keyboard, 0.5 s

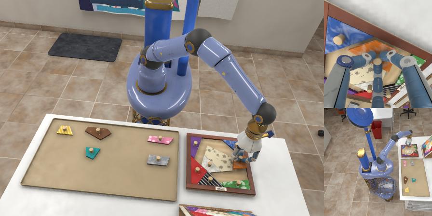R 372 827 554, 0 100 -1, -15 -1 -99, 8, tips 0 -12 146, 9 5 146, -11 6 146. Base. Camera 1788, 5 72 70, 100 -7 0

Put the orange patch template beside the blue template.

> d1 f9 s1 i1 q1 l1 x8
